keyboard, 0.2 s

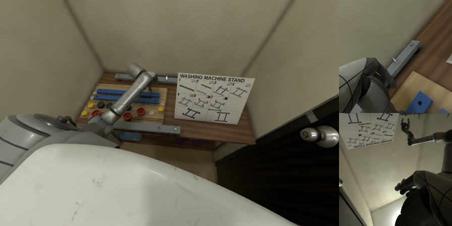R 281 527 -151, 49 -82 28, -60 -9 80, 104, tips 9 -10 133, 25 112 135, 7 113 135, -11 113 131. L -113 624 608, -1 100 2, -44 1 -90, 32, tips 13 -17 134, 17 -83 135, 6 -47 80, -11 -43 72. Base. Camera 719, 0 85 53, 100 0 0

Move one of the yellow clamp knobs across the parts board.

L> d17 f7 s47 e6 x1 thumb -1 2 0 index 0 1 0
